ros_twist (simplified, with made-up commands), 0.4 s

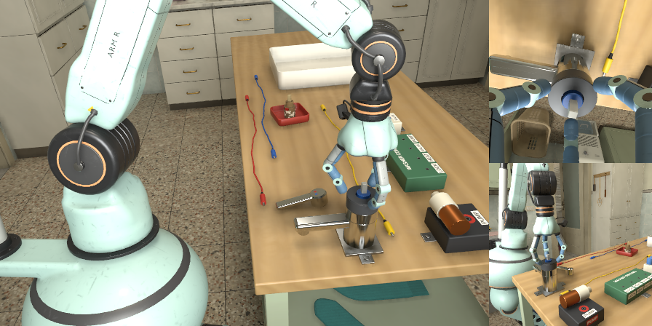R -3 -457 122, 0 0 -100, -18 -98 0, 55, tips 0 -32 144, 31 18 146, -33 20 146. Base. Camera -596 -329 562, 84 11 -54, 9 -99 -7

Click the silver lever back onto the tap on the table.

twist: {linear: {x: 0.055, y: 0.038, z: 0.113}, angular: {x: -0.09, y: -0.01, z: 0.68}}
gripper: {position: 0.062}
thumb: {thumb_x: 0.000, thumb_y: -0.012, thumb_z: 0.002}
index: {index_x: 0.003, index_y: 0.002, index_z: 0.000}
middle: {middle_x: 0.000, middle_y: 0.000, middle_z: 0.000}
cmd_vel: {linear: {x: 0.000, y: 0.000}, angular: {z: 0.000}}
